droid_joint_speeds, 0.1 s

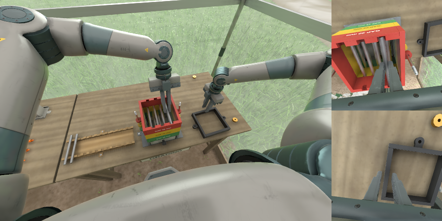R joints 97 65 -123 119 -102 65 -37, 478 -386 57, 0 0 -100, -100 -5 0, 28. L joints 102 2 -105 97 -59 75 -94, 431 -104 207, -34 0 -94, 0 -100 0, 11. Torso joints 763. Base. Camera 125 -21 657, 55 -14 -82, -25 -97 0

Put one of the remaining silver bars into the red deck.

[0.00, 0.00, 0.00, 0.00, 0.00, 0.00, 0.00, 0.78, -0.03, -0.01, -0.01, -0.04, 0.01, 0.01, -0.02, 0.84, 0.000, 0.000, 0.000, 0.00]
